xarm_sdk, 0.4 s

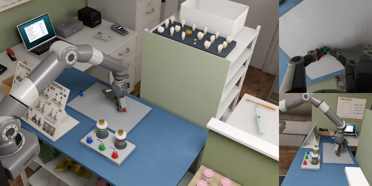R 718 -174 43, 0 0 -100, 61 79 0, 26, tips 0 -27 175, 30 120 161, 0 23 177, -30 122 160. Base. Camera -502 -842 1274, 71 31 -63, 44 -90 4
arm.set_servo_cartesian([717.7, -173.6, 43.4, -180.0, -0.2, 142.2])
arm.set_gripper_position(145)
arm.move_thumb(0.0, -26.6, 175.1)
arm.move_index(30.3, 119.8, 161.3)
arm.move_middle(0.0, 22.7, 177.1)
arm.move_ring(-30.3, 121.7, 159.7)
base.move(0.0, 0.0, 0.0)

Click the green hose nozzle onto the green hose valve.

arm.set_servo_cartesian([717.8, -173.6, 40.3, -180.1, 0.0, 142.3])
arm.set_gripper_position(151)
arm.move_thumb(0.0, -24.7, 176.1)
arm.move_index(30.3, 124.4, 156.7)
arm.move_middle(0.0, 22.3, 177.9)
arm.move_ring(-30.3, 124.9, 156.5)
